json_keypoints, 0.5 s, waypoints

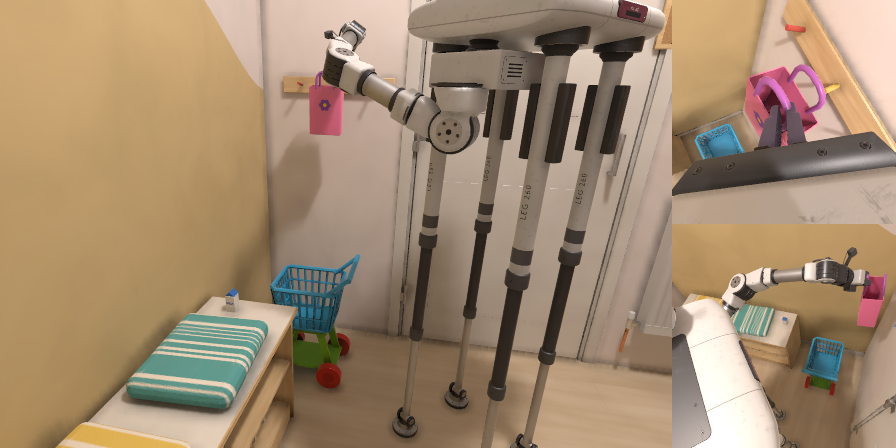R 127 -738 1288, -7 -79 -61, -77 -35 54, 9. Camera 1020 661 1259, -52 -78 -33, -84 55 2
{"arm": {"points": [135.3, -643.2, 1360.5, 138.3, -733.2, 1279.9, 116.1, -743.2, 1295.4]}}

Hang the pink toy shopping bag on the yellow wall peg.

{"arm": {"points": [98.6, -670.4, 1344.6, 93.2, -761.4, 1266.0, 77.7, -767.8, 1277.0]}}
